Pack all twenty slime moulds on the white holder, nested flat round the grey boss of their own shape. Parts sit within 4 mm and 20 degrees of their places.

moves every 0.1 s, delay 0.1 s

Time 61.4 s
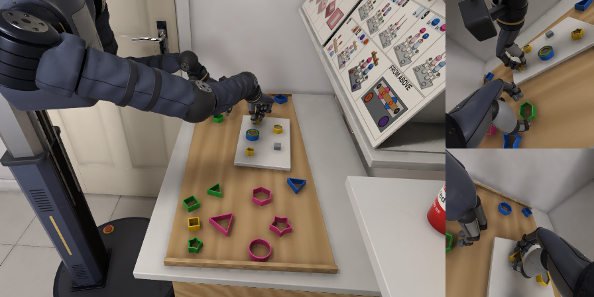C539 R528655489504600502558496582013t515531625i523562625m506558625r490543556l478542551e480586397 L492655499500600500400500496050t515485624i524420626m507421625r490460566l479461559e391618520

L500508500
L500504500
hold
hold
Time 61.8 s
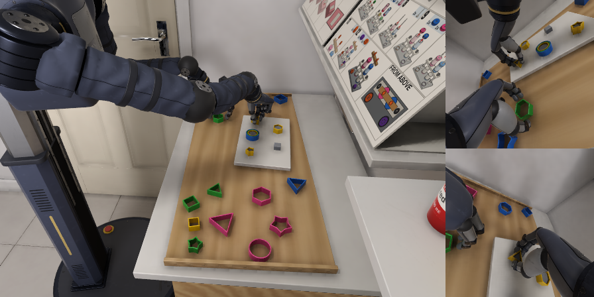C539 R528655489504600502558496582013t515531625i523562625m506558625r490543556l478542551e480586397 L492658499500600500400500496051t515486624i523421626m506421625r490460566l478461560e390619520

Rt500509498i499495499m500496499 L500501500t500496500i500504500m500504500
R500500500t500503499i500498499m500499499 Lt500495500i500505500m500505500
Rt500499500i500501500m500501500 Lt500495500i500505500m500505500
R500499500t500498500i500502500m500502500 Lt500496500i500505500m500505500
R500491500t500497500i500503500m500503500 Lt500496500i500505500m500505500
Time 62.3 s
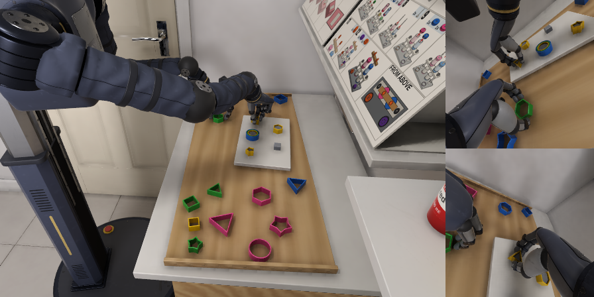C539 R528655488504600502558496582015t515530625i524562625m505559625r490543556l478542551e480586397 L492658499500600500400500496042t515482624i523425626m506425625r490460566l478461560e390619520

R500482499t500496500i500504500m500505500 Lt500496500i500505500m500505500
R497478491500501500500t500496500i500506500m500509500r500498503l501498504 Lt500500499i500501500m501500500
R492480480500502501500m501507500r500497504l500499503 Lt500495499i500502499m500501499l500500499
R489488467500504501500t500499500i500500501m501504500r500499505l501498505e512499459 Lt501490498i500504499m500503499r500500497l501500497
